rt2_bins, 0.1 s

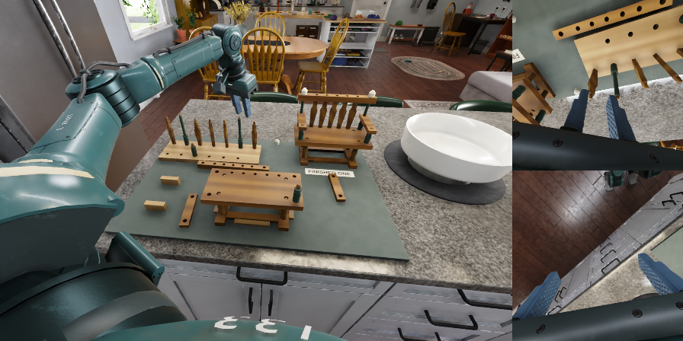R 337 -333 407, 0 0 -100, 0 100 0, 110. L 590 455 194, 26 0 -97, 0 100 0, 27. Base. Head 36 41. Camera 98 49 499, 61 44 -65, 59 -81 0

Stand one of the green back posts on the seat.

0 128 128 128 128 128 128 0 132 135 123 128 128 128 193 128 128 128 128 128
